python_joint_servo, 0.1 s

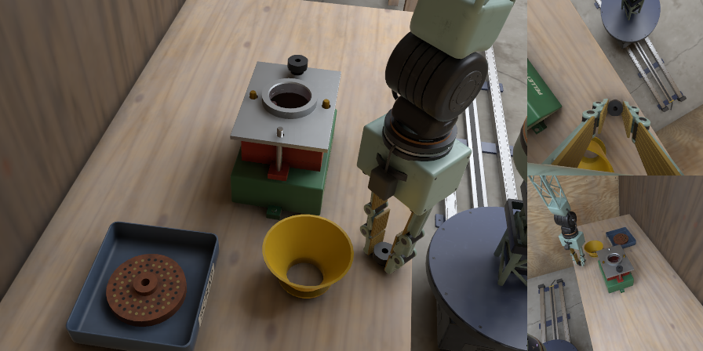R joints -48 43 125 -1 12 -1, 449 457 850, 0 0 -100, -75 66 0, 34. Torso joints 164. Camera 543 1009 1555, 13 -69 -72, -98 -19 1
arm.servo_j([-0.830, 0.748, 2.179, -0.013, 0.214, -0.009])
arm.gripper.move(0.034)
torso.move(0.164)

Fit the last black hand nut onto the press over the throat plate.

arm.servo_j([-0.830, 0.729, 2.181, -0.012, 0.230, -0.035])
arm.gripper.move(0.019)
